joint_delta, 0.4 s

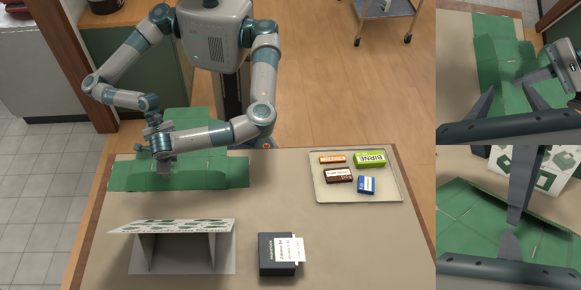R joints 65 30 -76 121 -136 70 42, 598 22 26, 46 47 -75, 72 -70 0, 0. L joints 84 22 -81 75 -75 90 -12, 644 44 74, -26 -30 -92, -86 -36 36, 76. Torso joints 657. Base. Camera 1229 645 1138, -54 -33 -77, -41 91 -10

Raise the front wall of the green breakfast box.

R497496495491502500497501 L523481501414493525437499 T499 B500500500
